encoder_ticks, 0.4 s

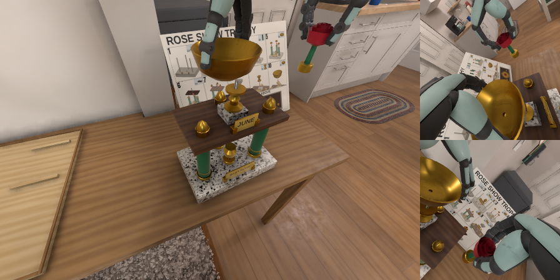R joints 136 74 -65 91 132 -104 59, 602 -171 310, 0 0 -100, 89 45 0, 25, tips 13 18 104, 20 56 106, 5 56 105. L joints 136 47 -59 88 123 -105 76, 570 -27 294, 0 -2 -100, -83 55 -1, 81, tips 13 17 100, 17 -94 101, 4 -90 105. Torso joints 47. Base. Head 0 21. Camera 316 -1 373, 68 0 -73, 0 -100 0
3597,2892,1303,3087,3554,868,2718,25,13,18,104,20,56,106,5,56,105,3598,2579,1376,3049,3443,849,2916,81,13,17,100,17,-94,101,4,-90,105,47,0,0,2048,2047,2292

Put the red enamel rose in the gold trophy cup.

3597,2893,1304,3087,3555,868,2718,11,15,38,99,18,44,102,5,46,101,3612,2542,1367,3031,3428,857,2932,81,11,8,102,17,-80,105,4,-82,106,47,0,0,2048,2048,2292
